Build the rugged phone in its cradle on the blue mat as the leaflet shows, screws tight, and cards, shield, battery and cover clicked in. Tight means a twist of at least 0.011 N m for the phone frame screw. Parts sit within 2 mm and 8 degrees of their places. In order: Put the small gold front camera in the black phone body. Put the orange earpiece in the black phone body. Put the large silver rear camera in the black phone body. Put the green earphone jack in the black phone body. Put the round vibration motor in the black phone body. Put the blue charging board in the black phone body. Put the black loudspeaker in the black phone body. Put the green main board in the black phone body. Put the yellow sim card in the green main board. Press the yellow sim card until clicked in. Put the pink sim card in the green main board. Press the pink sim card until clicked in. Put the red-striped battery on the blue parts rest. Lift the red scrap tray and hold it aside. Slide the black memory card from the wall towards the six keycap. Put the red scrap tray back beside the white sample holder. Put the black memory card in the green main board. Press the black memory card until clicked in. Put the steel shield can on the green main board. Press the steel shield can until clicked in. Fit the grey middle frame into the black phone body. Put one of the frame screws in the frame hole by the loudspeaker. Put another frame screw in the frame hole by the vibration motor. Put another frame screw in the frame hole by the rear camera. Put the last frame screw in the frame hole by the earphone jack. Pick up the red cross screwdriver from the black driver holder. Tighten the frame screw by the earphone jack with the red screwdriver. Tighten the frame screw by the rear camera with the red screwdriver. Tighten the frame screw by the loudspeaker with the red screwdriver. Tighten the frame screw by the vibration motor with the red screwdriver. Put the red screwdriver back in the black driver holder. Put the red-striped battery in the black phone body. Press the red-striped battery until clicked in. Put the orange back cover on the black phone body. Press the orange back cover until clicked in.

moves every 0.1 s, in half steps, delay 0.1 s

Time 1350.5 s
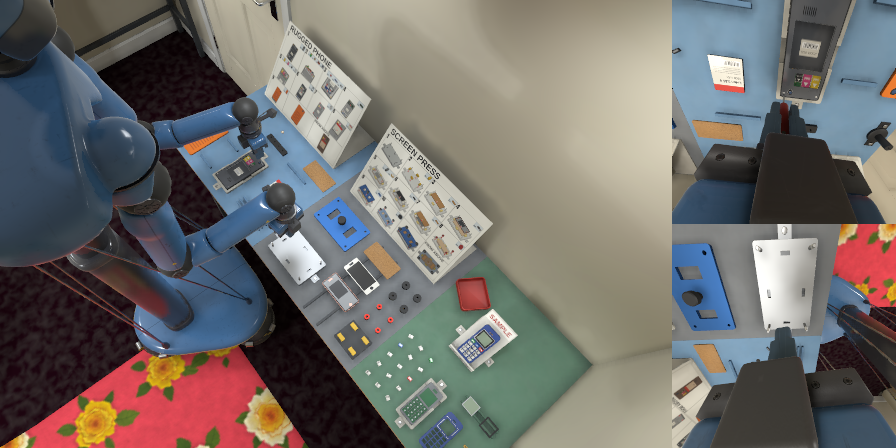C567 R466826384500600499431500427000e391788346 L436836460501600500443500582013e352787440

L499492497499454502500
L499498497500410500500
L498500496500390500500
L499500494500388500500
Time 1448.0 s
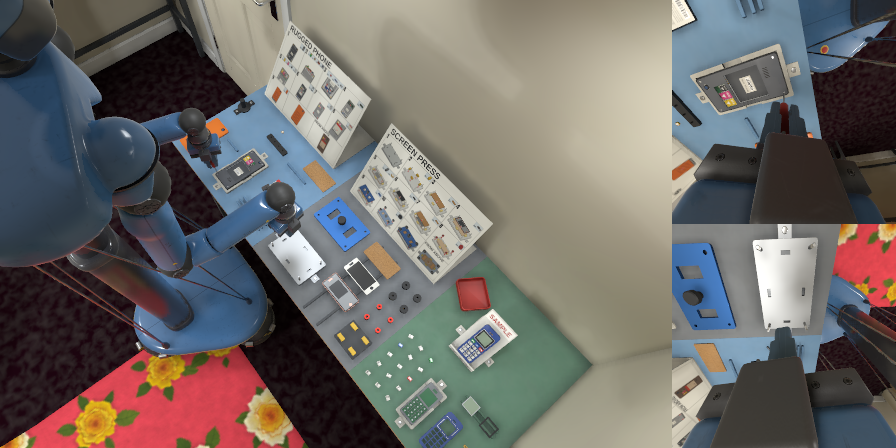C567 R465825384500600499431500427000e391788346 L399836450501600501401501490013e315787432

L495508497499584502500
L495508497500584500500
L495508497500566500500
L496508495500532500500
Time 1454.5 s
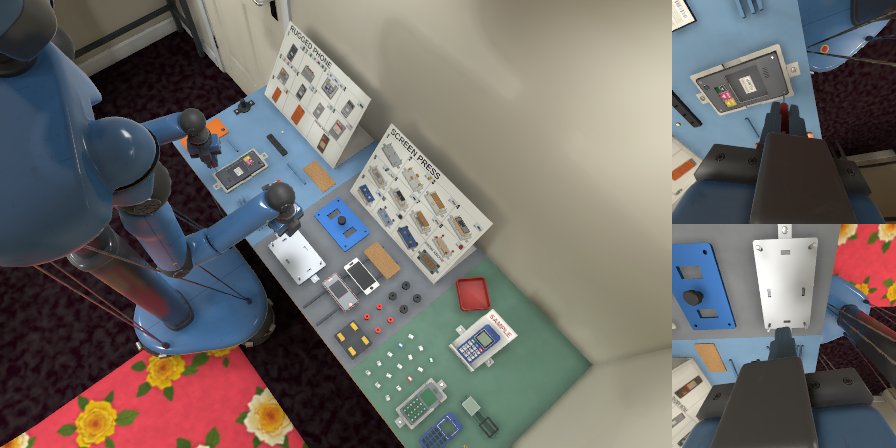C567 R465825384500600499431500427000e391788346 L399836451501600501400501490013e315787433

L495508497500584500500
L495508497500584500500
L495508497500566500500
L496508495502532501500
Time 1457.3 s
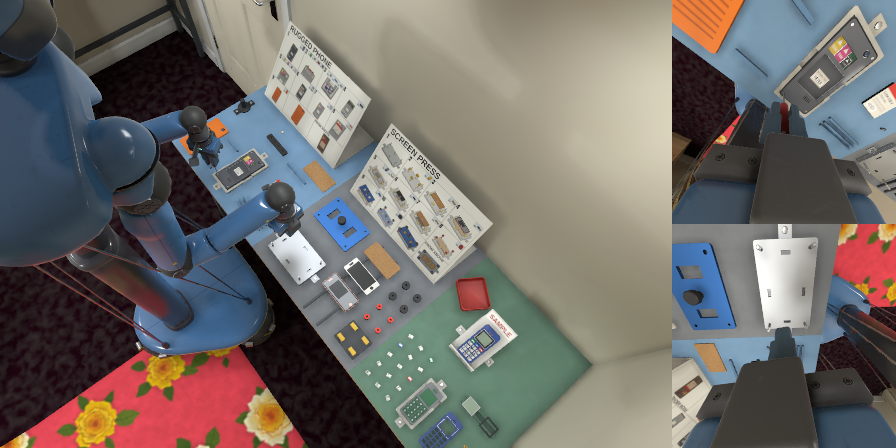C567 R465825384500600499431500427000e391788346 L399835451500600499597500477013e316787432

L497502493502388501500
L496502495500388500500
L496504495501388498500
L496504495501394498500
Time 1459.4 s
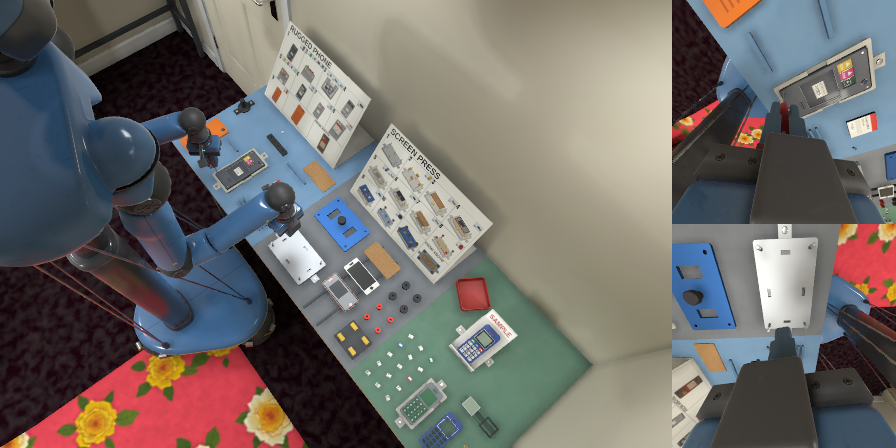C567 R465825384500600499431500427000e391788346 L399836451500600500600500490013e315787432

L496508495502584501500
L496508495502584501500
L496508495500584500500
L498508496499584502500
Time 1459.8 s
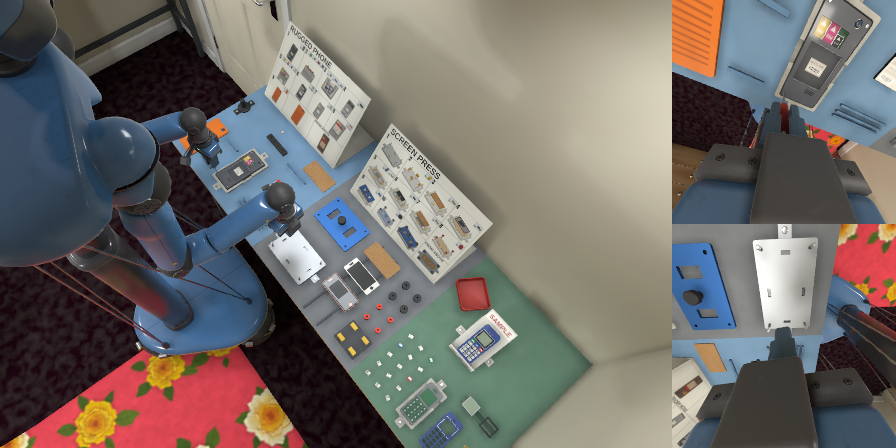C567 R465825384500600499431500427000e391788346 L399836451500600500574500433013e315787432

L498508496501586503500
L496508495502586501500
L496508495500584500500
L495508497500584500500
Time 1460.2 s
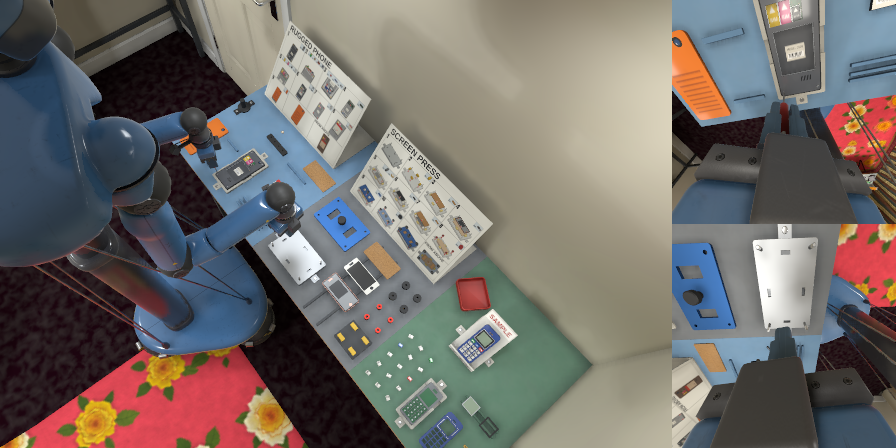C567 R465825384500600499431500427000e391788346 L399836451500600500519500402013e316787433

L495508497500584500500
L495508497500584500500
L496510495502584501500
L496508495502584501500
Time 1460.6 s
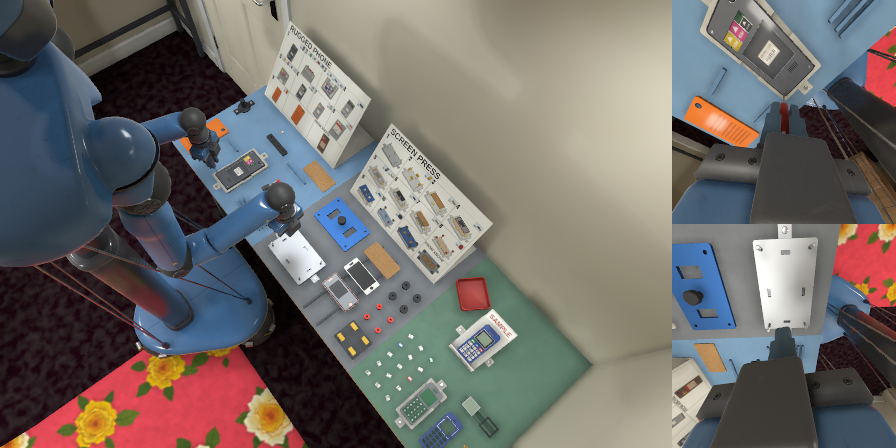C567 R465825384500600499431500427000e391788346 L399836451501600500458500409013e315787432

L496508495502584501500
L495508497500584500500
L497508498499586502500
L496508495502586501500
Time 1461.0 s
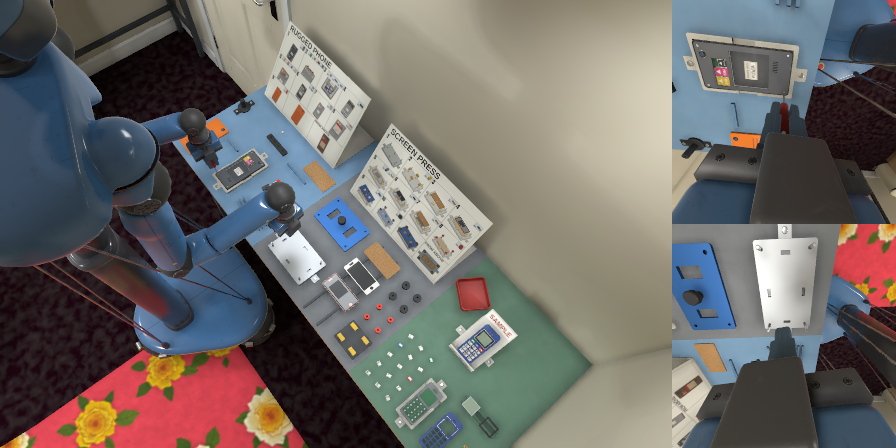C567 R465825384500600499431500427000e391788346 L399836451501600500412501452013e315787432

L496508495502584501500
L495508497500584500500
L495508497500584500500
L495508497500584500500
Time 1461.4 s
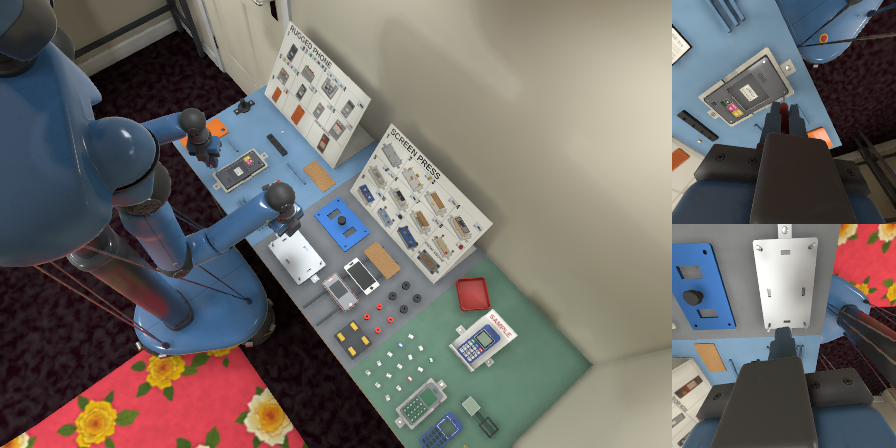C567 R465825384500600499431500427000e391788346 L398836451501600500401501514013e315787432

L497508498499566502500
L497508498499532502500
hold
L496508495502502501500
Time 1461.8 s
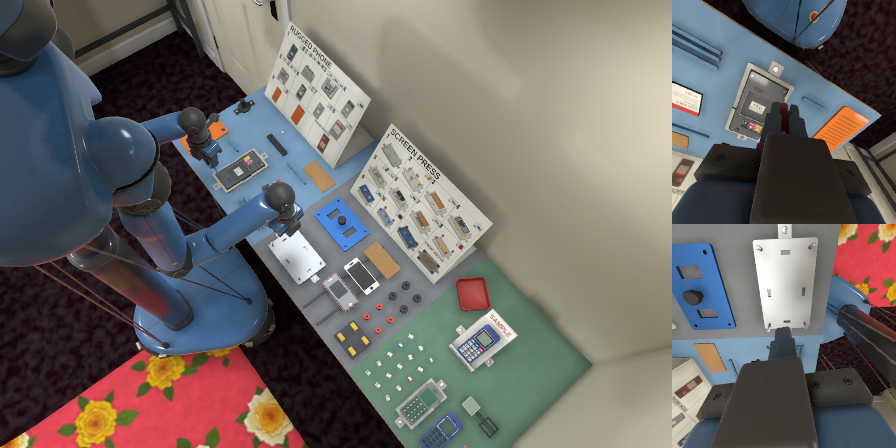C567 R465825384500600499431500427000e391788346 L398836451501600499417501555013e315787432

hold
hold
L498498499500500500500
L498498496500492500500
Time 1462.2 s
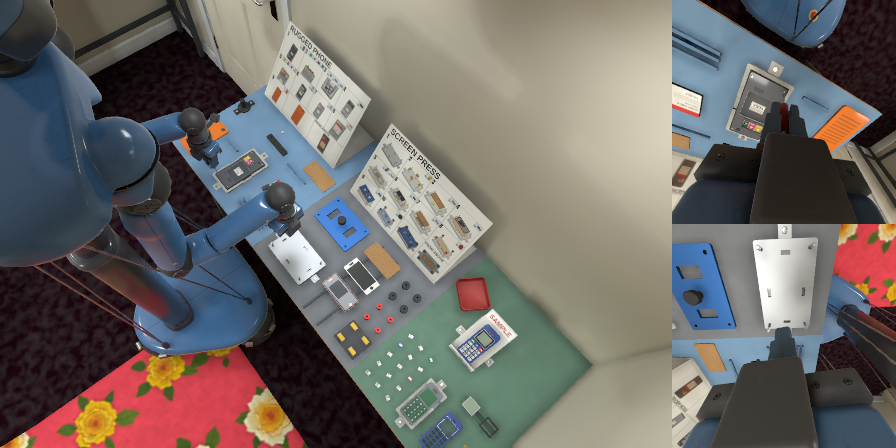C567 R465825384500600499431500427000e391788346 L398836451501600500417500556013e315787432

L498500496500452500500
L498502496500410500500
L498502496500392500500
L499504494500388500500
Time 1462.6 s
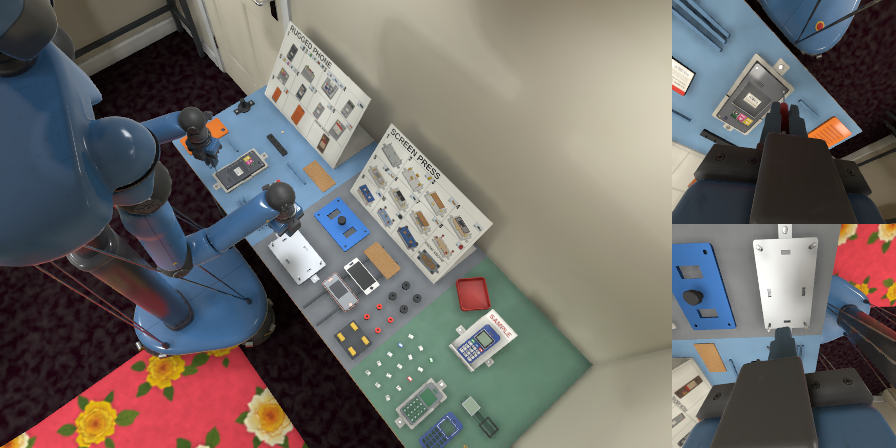C567 R465825384500600499431499427000e391788346 L398835451501600500403501523013e315787432

L501504496500388500500
L499502497500388500500
L498502496500386500500
L498504496500386500500
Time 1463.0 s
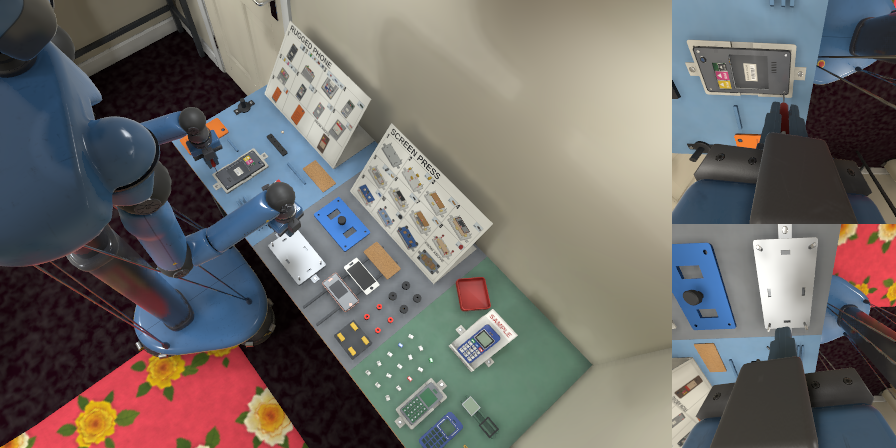C567 R465825384500600499431500427000e391788346 L399835451501600500419501442013e315787432

L498504499499386502500
L498502499499388502500
L498502496502388501500
L499504494502386501500
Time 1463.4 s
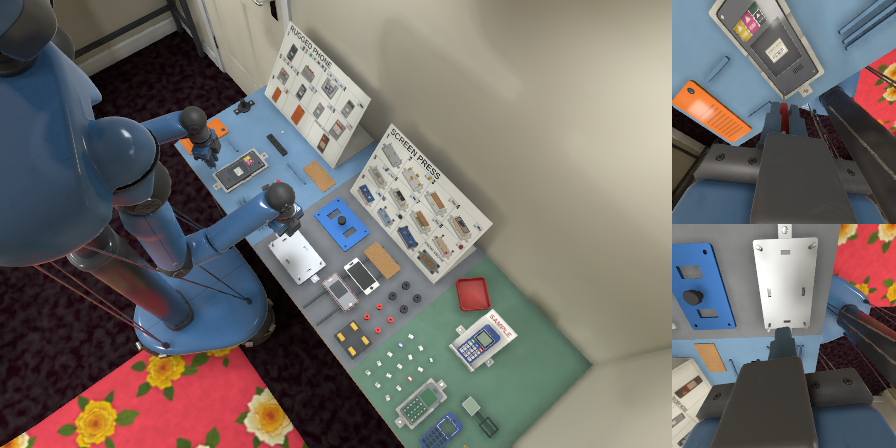C567 R465825384500600499431500427000e391788346 L399835451500600500492500400013e316787432

L498504496500386500500
L497502498500388500500
L495502497501388498500
L496502495501386498500
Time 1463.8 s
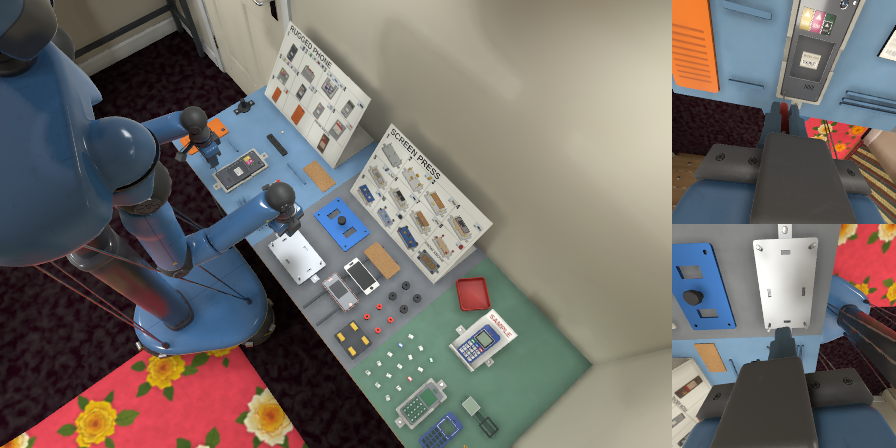C567 R465825384500600499431500427000e391788346 L399835451499600500571500430013e316787432

L498504496500388500500
L497504498500388500500
L495502497500386500500
L496502495500386500500
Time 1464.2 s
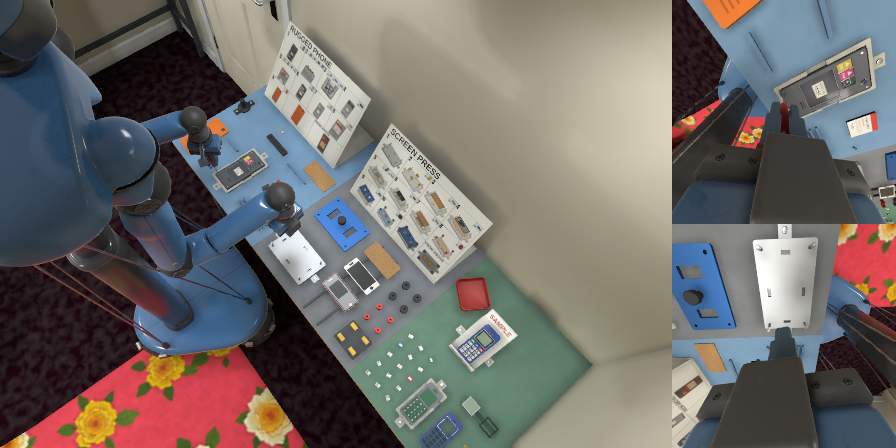C567 R465825384500600499431500427000e391788346 L399835451500600500600500508013e316787432

L496502495500388500500
L498504496500396500500
L498506496500436500500
L498508496500478500500
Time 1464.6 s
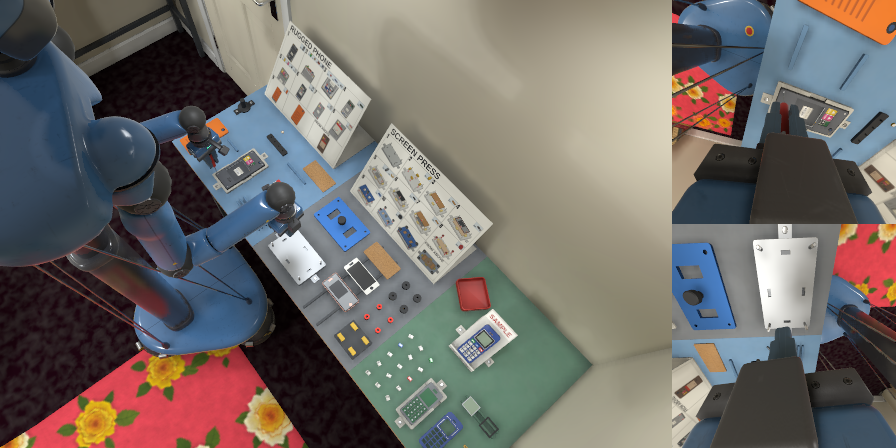C567 R465825384500600499431500427000e391788346 L398835451500600499560501580013e315787432

L496508495
L496510495
hold
hold
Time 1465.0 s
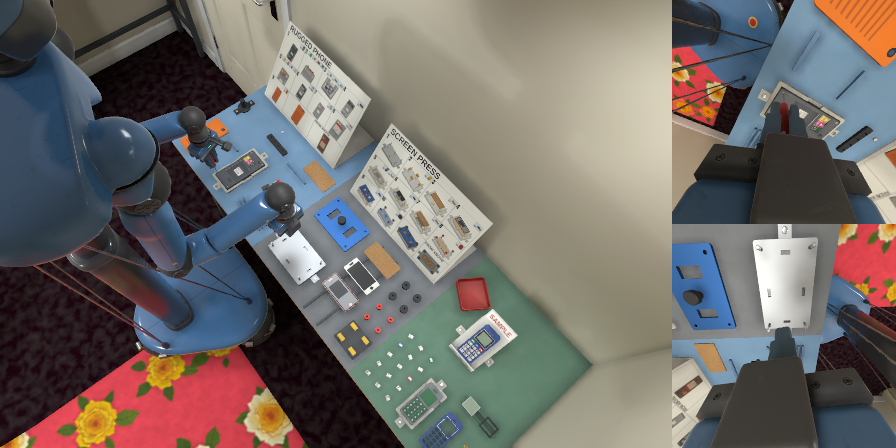C567 R465825384500600499431500427000e391788346 L398836451500600499551500586013e315787432

L496510495500520500500
L496508495500552500500
L499508494502576501500
L499508494501582503500
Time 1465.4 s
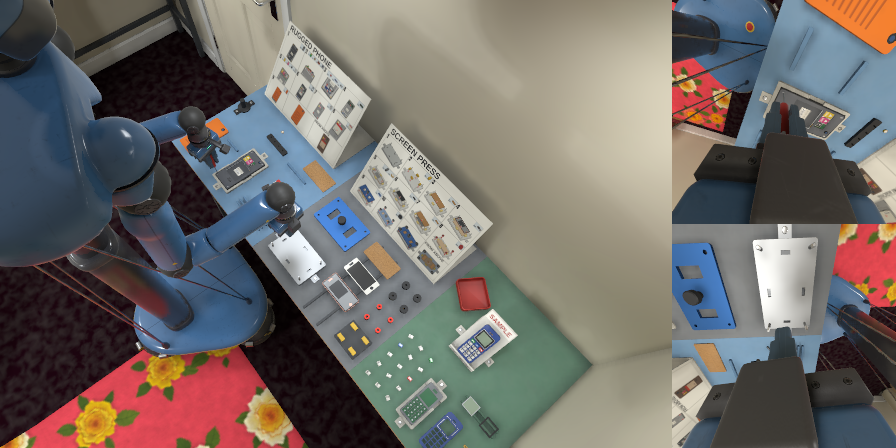C567 R465825384500600499431500427000e391788346 L398836451501600500566500575013e315787432

L498508496499584502500
L495508497498584499500
L495508497500582500500
L495508497500582500500
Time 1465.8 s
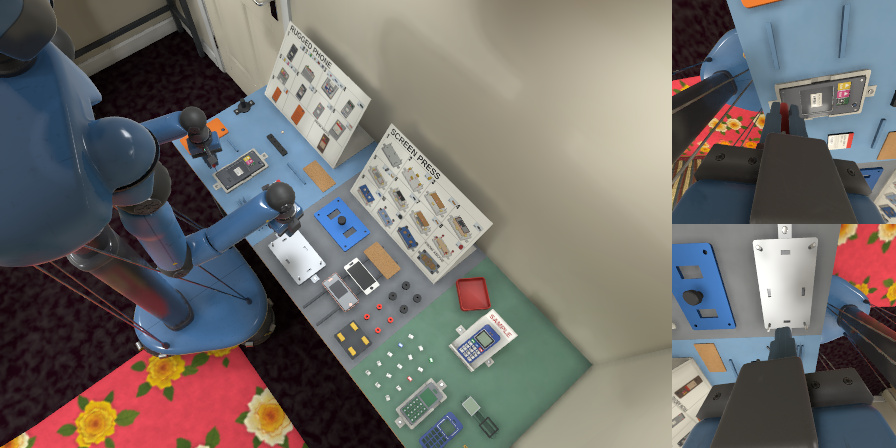C567 R465825384500600499431500427000e391788346 L399836451500600500597500523013e315787432

L498508496501584503500
L496508495501584503500
L493508496500584500500
L494508494500584500500
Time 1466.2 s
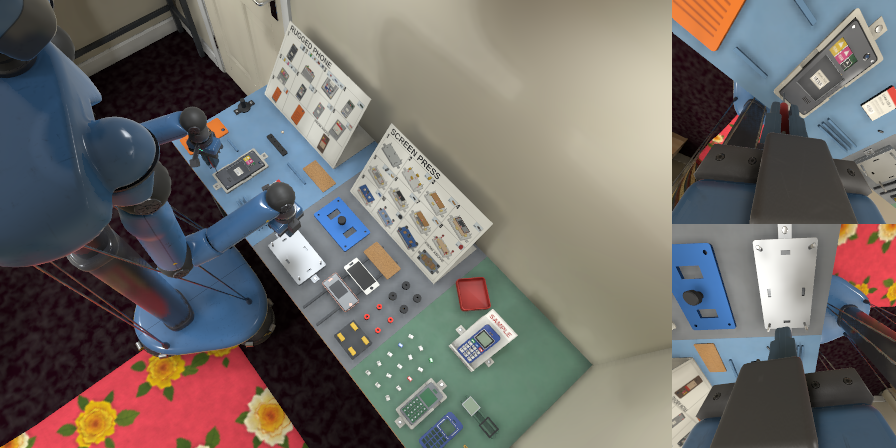C567 R465825384500600499431500427000e391788346 L399836451500600500592500462013e316787432

L497508493501584503500
L499508494501584503500
L498508496499584502500
L498508496499584502500
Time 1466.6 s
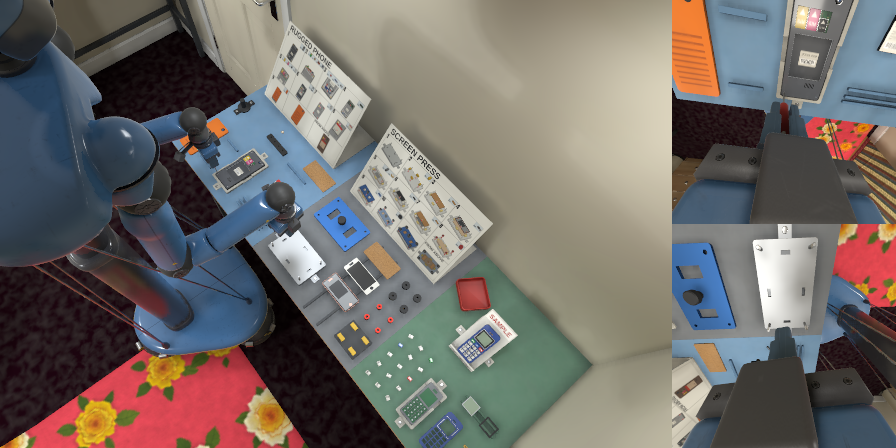C567 R465825384500600499431500427000e391788346 L399836451500600500552500415013e316787433

L496508495500584500500
L496508495500582500500
L495510497500582500500
L495508497500584500500
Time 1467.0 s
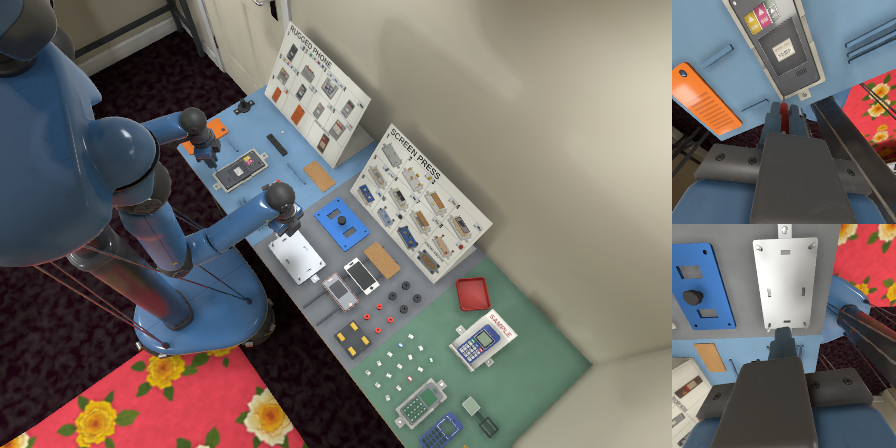C567 R465825384500600499431500427000e391788346 L399836451500600500493500400013e315787432

L495508497500584500500
L496508495502580501500
L496508495502552501500
hold
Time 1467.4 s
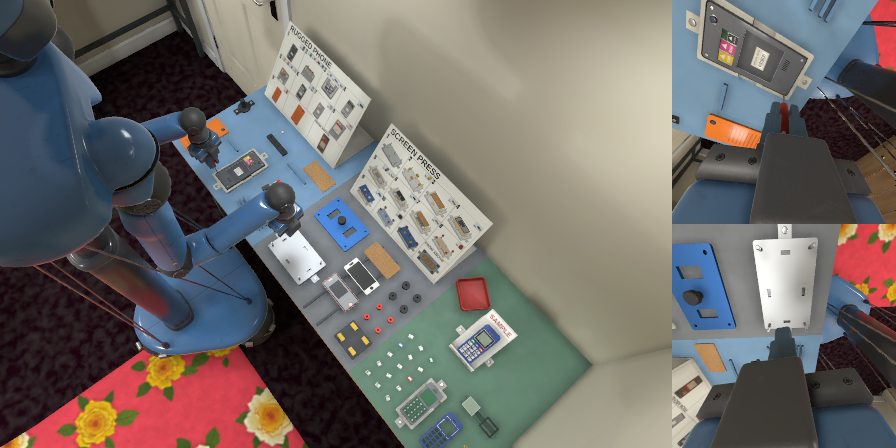C567 R465825384500600499431500427000e391788346 L399836451501600500437501423013e315787432

hold
L495508497500506500500
L495508497500534500500
L496510495501566503500
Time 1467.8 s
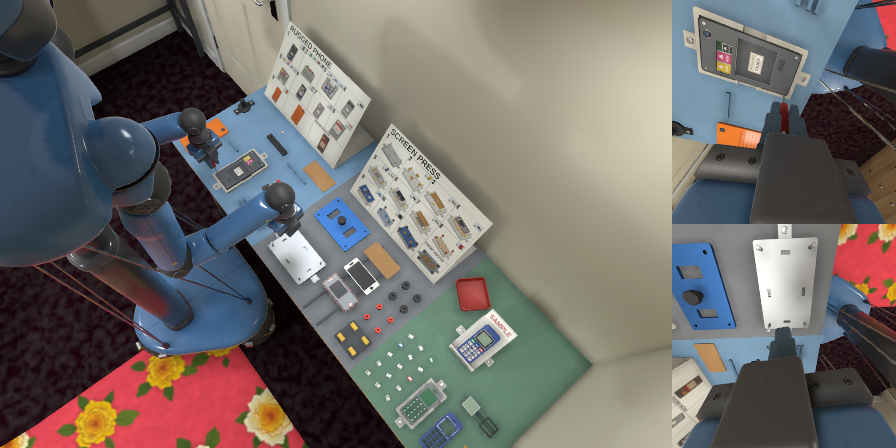C567 R465825384500600499431500427000e391788346 L399836451501600500430501429013e315787432

L496510495501580503500
L493508496500584500500
L495508497500586500500
L495508497501586503500
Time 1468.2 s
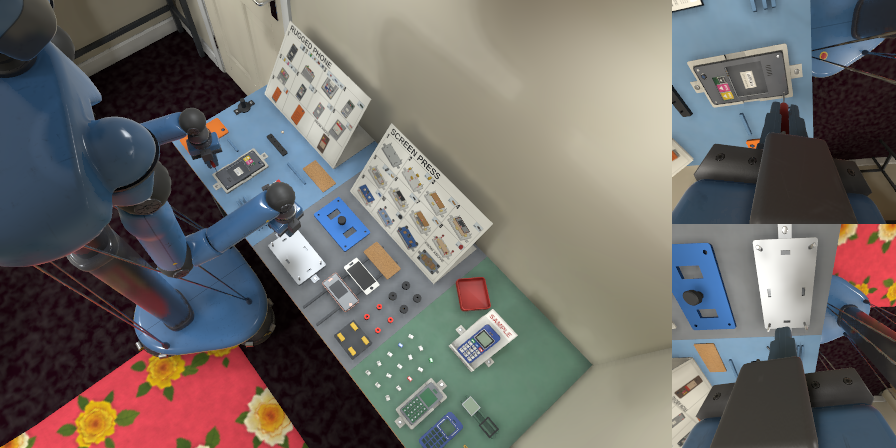C567 R465825384500600499431500427000e391788346 L399836451501600500403501476013e315787432

L497508498501584503500
L495508497500584500500
L495508497500576500500
L495508497500546500500
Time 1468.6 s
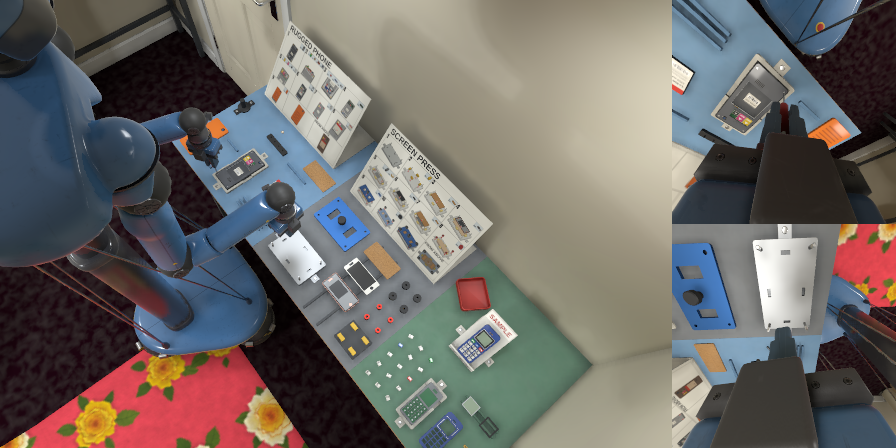C567 R465825384500600499431500427000e391788346 L398836451501600500408501539013e315787432

hold
hold
hold
L495508497502524501500
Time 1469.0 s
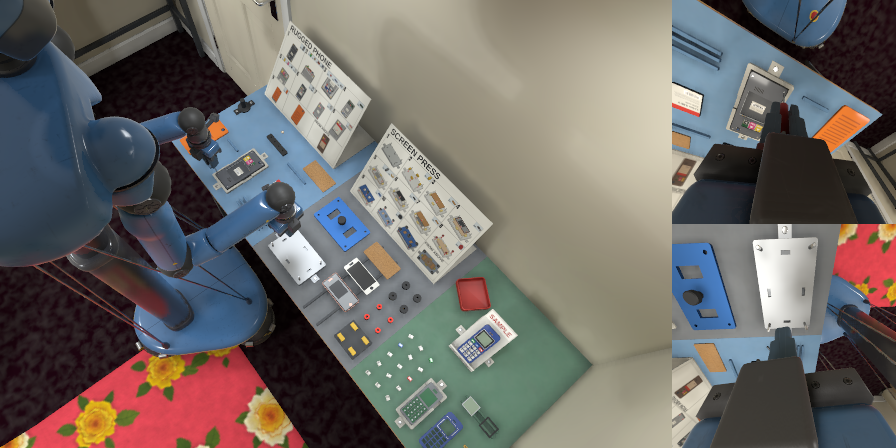C567 R465825384500600499431500427000e391788346 L398836451501600500417501556013e314787432

L495510497502560501500
L496508499499568502500
L496508499499542502500
hold
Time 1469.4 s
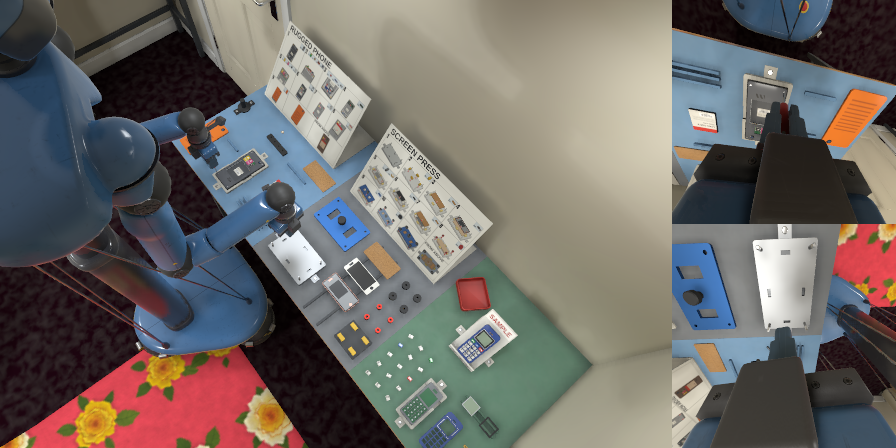C567 R465825384500600499431500427000e391788346 L398836451501600500440501580013e314787432

hold
L499496497
L498494496502494501500
L499496494502454501500
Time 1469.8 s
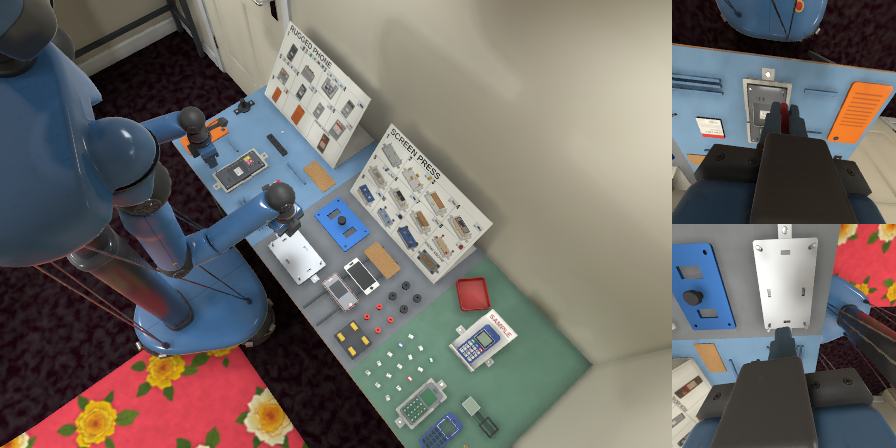C567 R465825384500600499431500427000e391788346 L398835451501600499444501583013e315787432

L499502494500410500500
L501502496500392500500
L498504496500390500500
L499504494502388501500
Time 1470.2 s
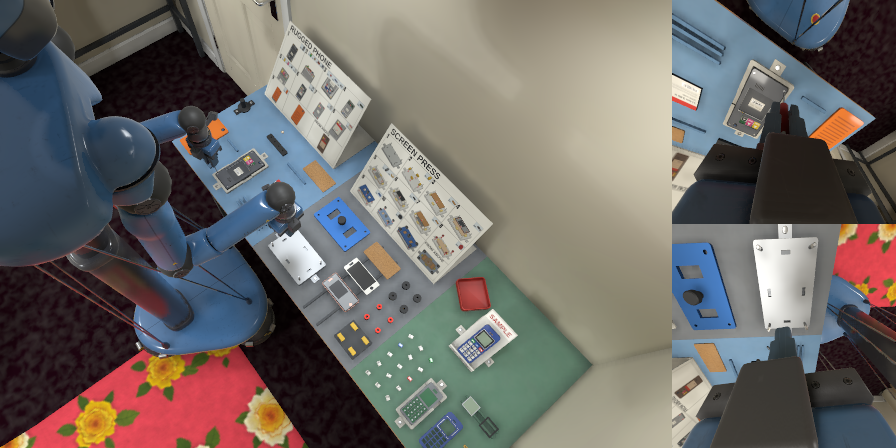C567 R465825384500600499431500427000e391788346 L399834451500600500408500540013e315787432

L498504496502388501500
L499502497500388500500
L499502497500388500500
L498502496500388500500
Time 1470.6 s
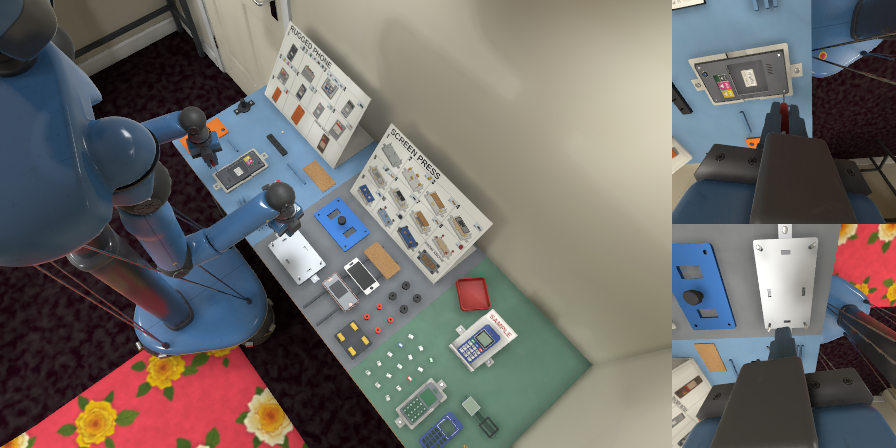C567 R465825384500600499431500427000e391788346 L399834451500600500410500457013e316787433

L497504498500388500500
L497504498500390500500
L498502496500390500500
L498502496500388500500
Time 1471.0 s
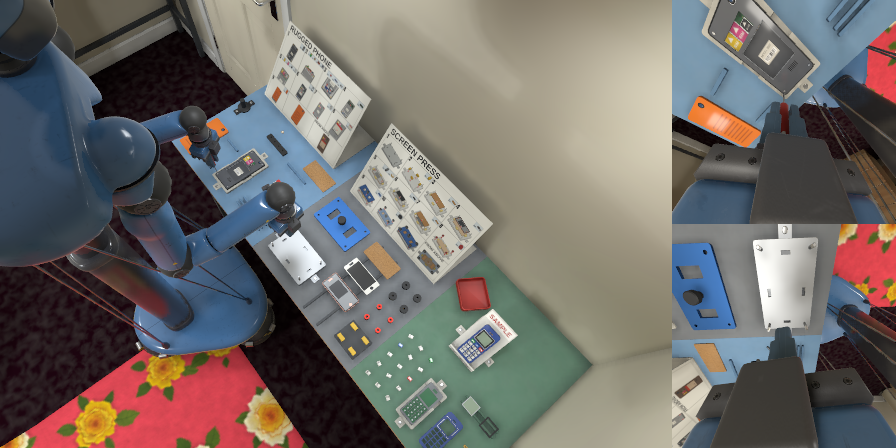C567 R465825384500600499431500427000e391788346 L399835451500600500473500404013e316787432

L499502497502388501500
L498504496502388501500
L497504498500388500500
L497502498500388500500
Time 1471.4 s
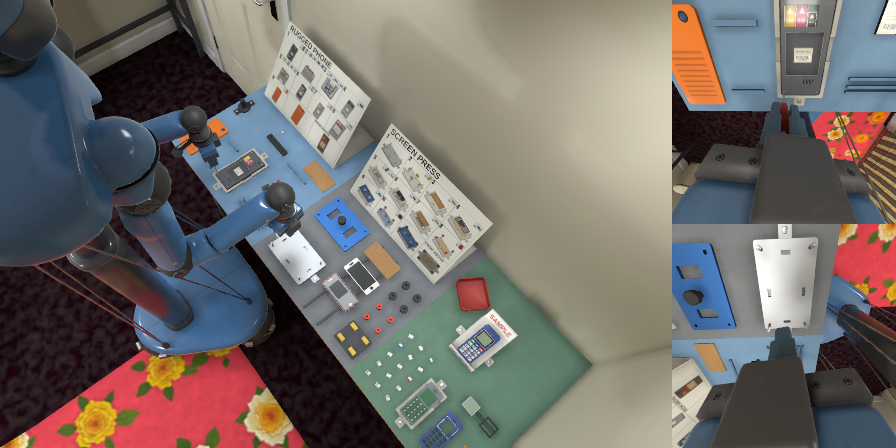C567 R465825384500600499431500427000e391788346 L399834451499600500555501417013e316787433

L496502495501390498500
L496502495501388498500
L495504497500388500500
L496504495500388500500
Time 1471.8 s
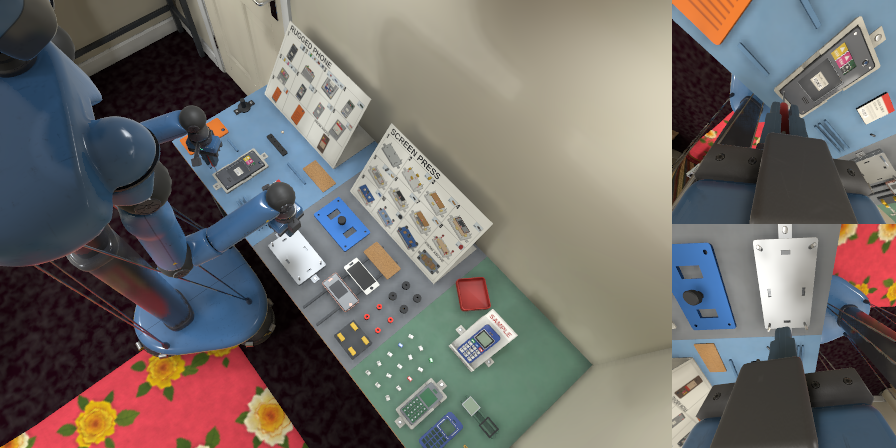C567 R465825384500600499431500427000e391788346 L399834451500600500599500487013e316787432

L496502495500388500500
L498502496500390500500
L498504496500388500500
L498504496500388500500
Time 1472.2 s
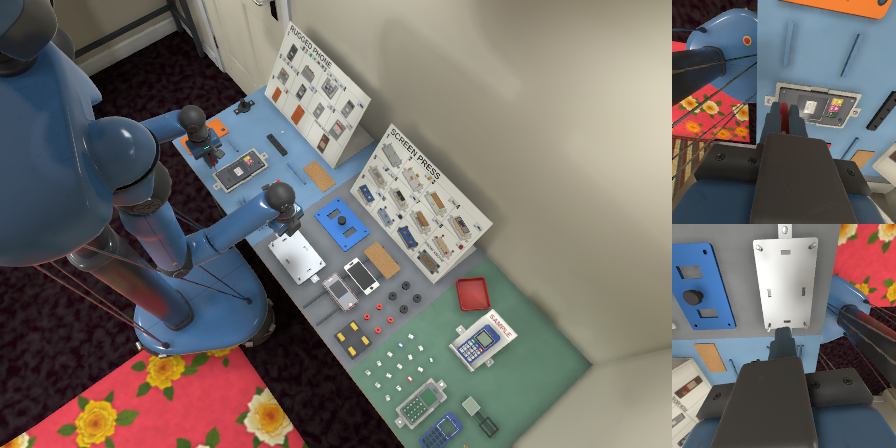C567 R465825384500600499431500427000e391788346 L398834451500600499575500566013e315787432

L496502495500396500500
L497502493502436501500
hold
L498502496500496500500
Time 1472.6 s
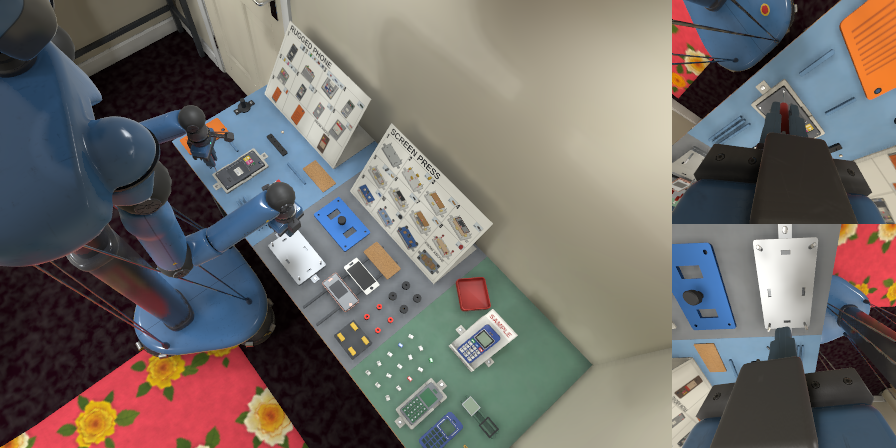C567 R465825384500600499431500427000e391788346 L398834451500600500514500599013e315787432

hold
hold
L498504496
hold
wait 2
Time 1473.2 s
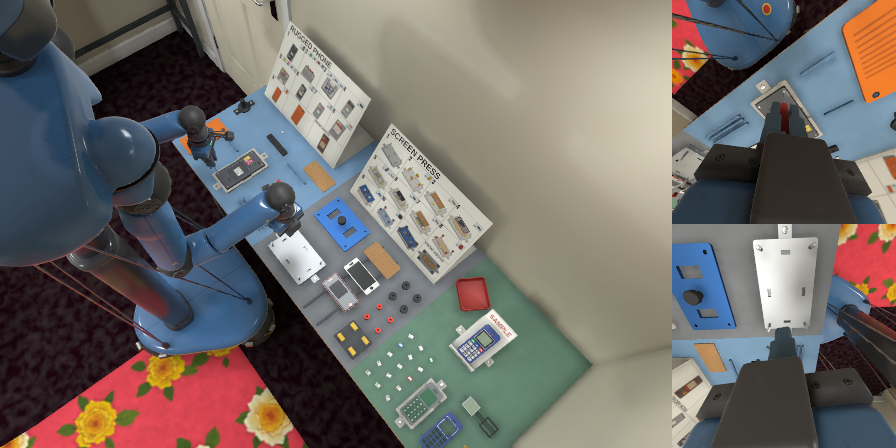C567 R465825384500600499431500427000e391788346 L398834451500600499512501599013e315787432

L498506496
L498510496
L498510496
L498508496
L496508495
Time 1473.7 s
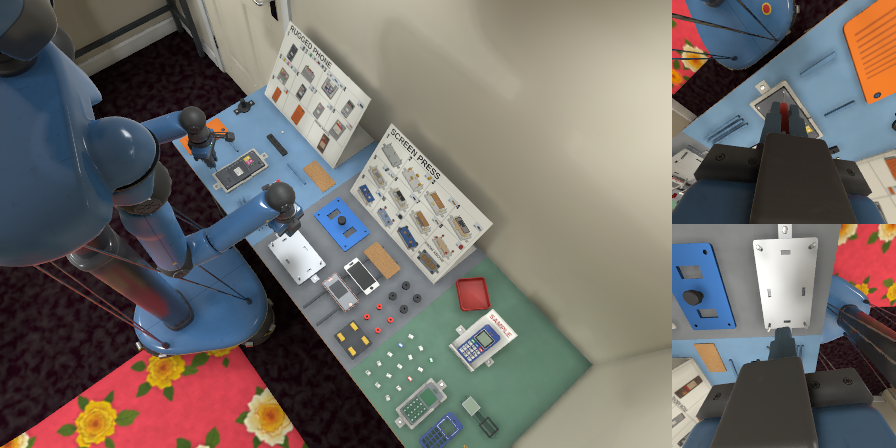C567 R465825384500600499431500427000e391788346 L398836451500600499512501599013e315787432

L495510497
hold
hold
L495510497500506500500
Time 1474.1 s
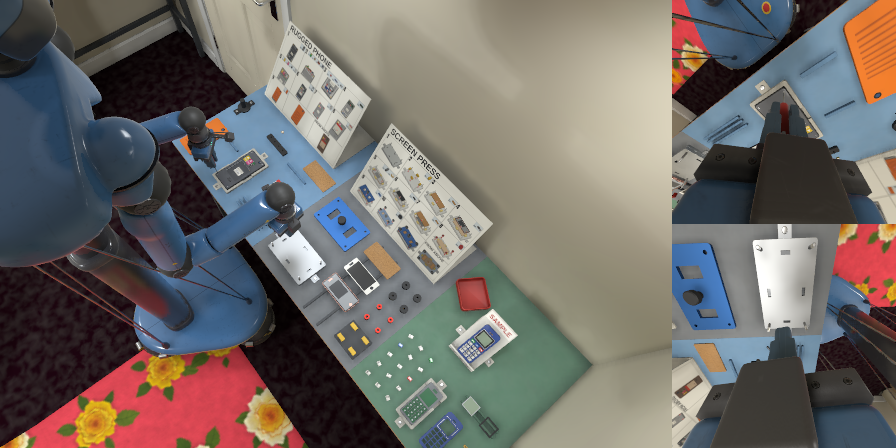C567 R465825384500600499431500427000e391788346 L398836451501600500512500599013e315787432

L495510497500536500500
L496508495502568501500
L498508496501582503500
L498508496501584503500
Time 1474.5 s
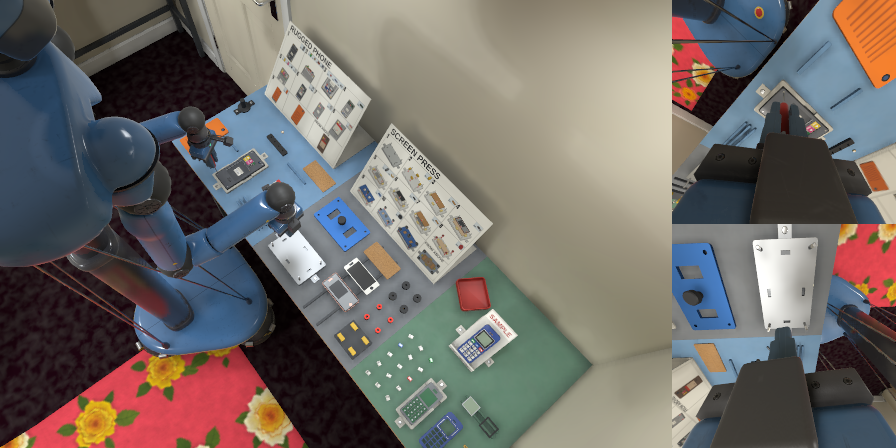C567 R465825384500600499431500427000e391788346 L398836451501600500538500593013e314787432

L495508497500582500500
L495508497500556500500
L495508497499522502500
hold
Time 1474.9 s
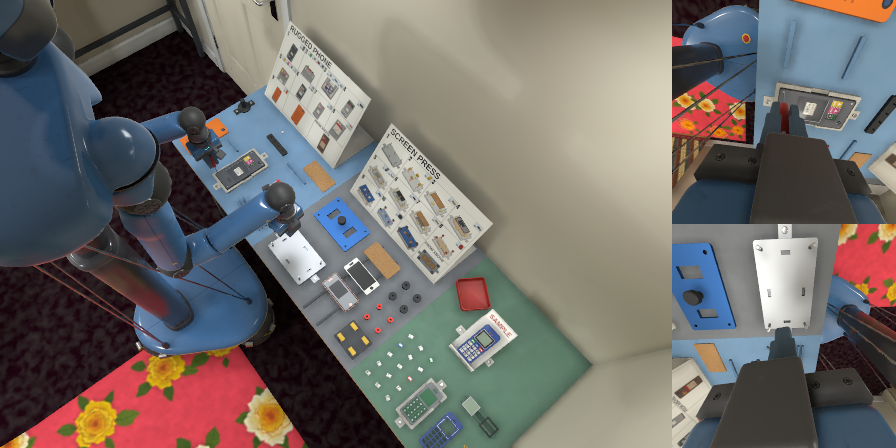C567 R465825384500600499431500427000e391788346 L398836451501600500581500559013e315787432

hold
L496508495502514501500
L496508495502546501500
L495508497500574500500
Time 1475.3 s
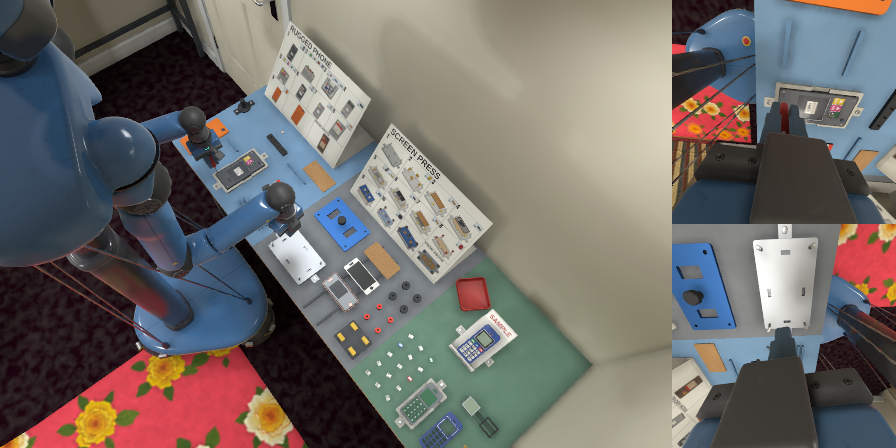C567 R465825384500600499431500427000e391788346 L399836451500600500584500554013e315787432

L497508498499584502500
L497508498501584503500
L495508497502576501500
L495508497502546501500
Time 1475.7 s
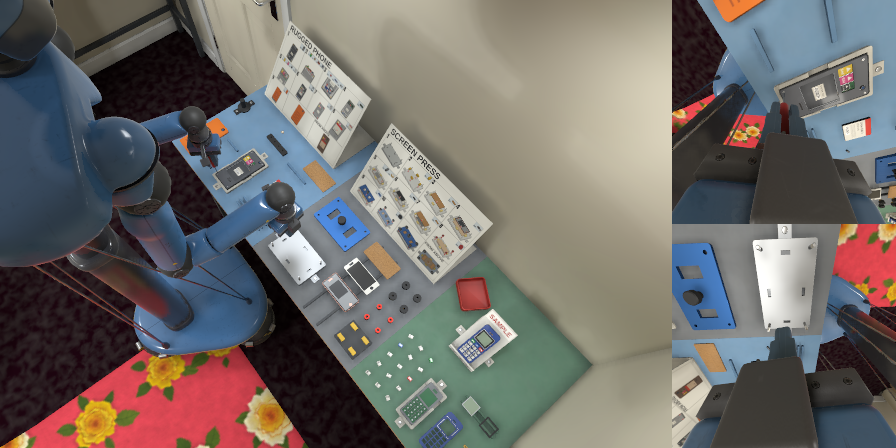C567 R465825384500600499431500427000e391788346 L399836451500600499600500498013e315787432

hold
hold
hold
L495506497502524501500
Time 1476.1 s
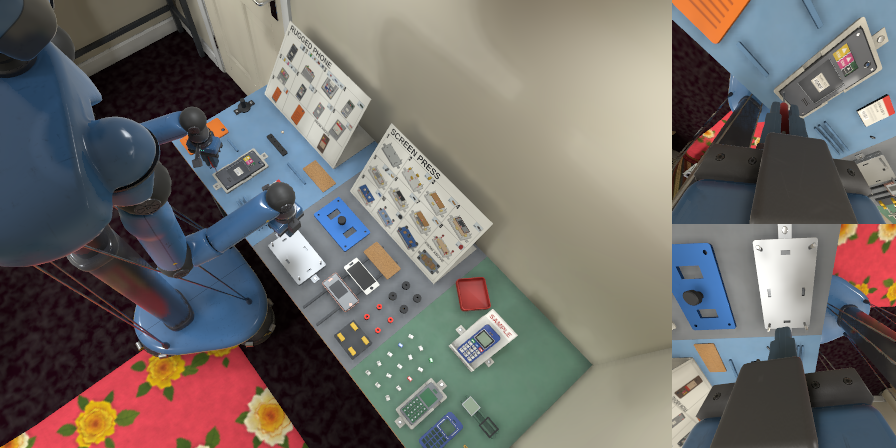C567 R465825384500600499431500427000e391788346 L399836451500600500598500478013e315787432

L495508497502558501500
L494508498500578500500
L496508499499582502500
L497508498501584503500
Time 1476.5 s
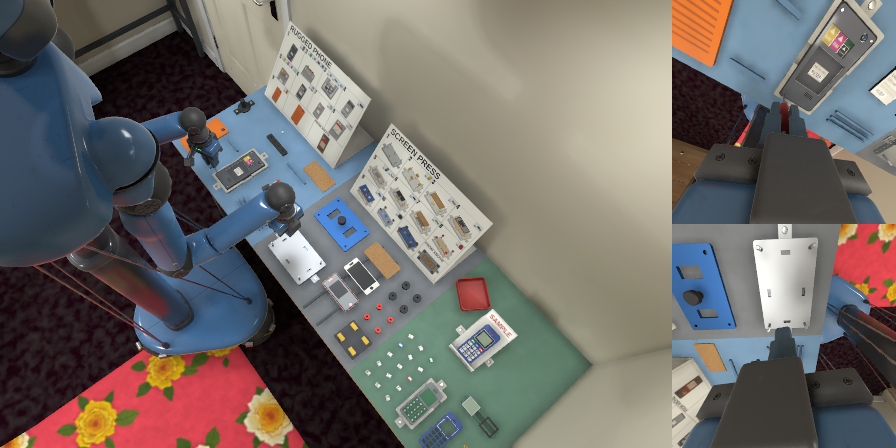C567 R466825384500600499431500427000e391788346 L399836451501600499583499444013e315787432

L496508495503568502500
L495508497502536501500
hold
hold
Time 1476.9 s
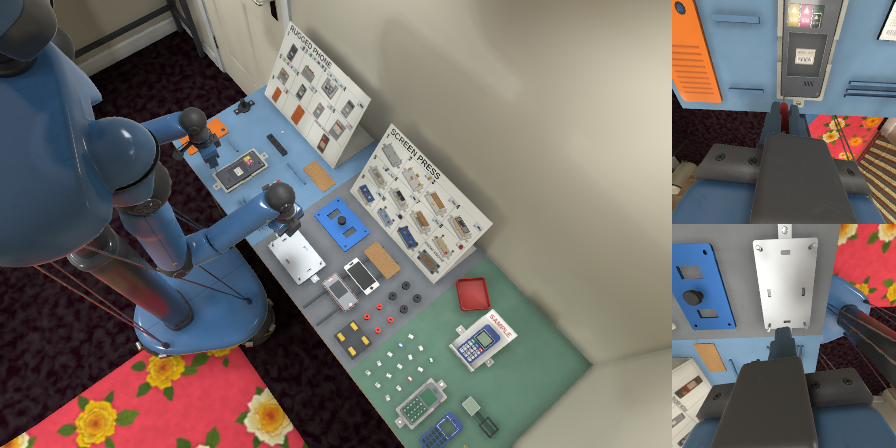C567 R465825384500600499431500427000e391788346 L399836451500600500549500413013e315787432

hold
L495508497502516501500
L495508497502550501500
L496508495502576501500
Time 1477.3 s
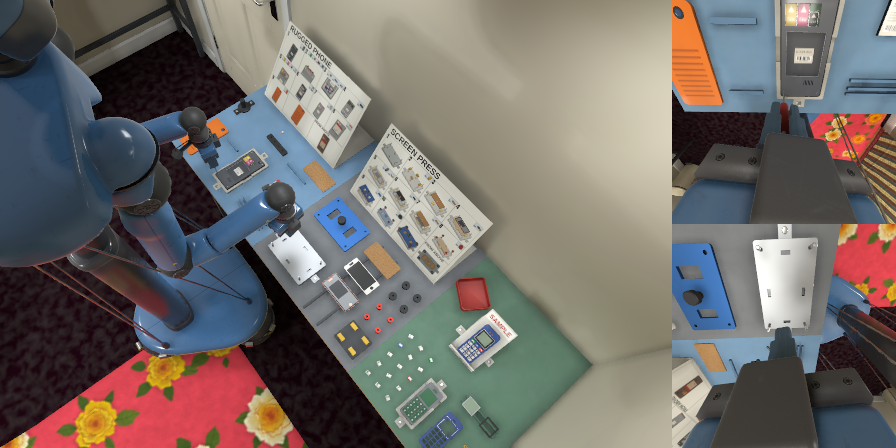C567 R465825384500600499431500427000e391788346 L399836451500600499545499410013e315787432

L496508495502584501500
L496510495502586501500
L496510495502574501500
L495508497500542500500
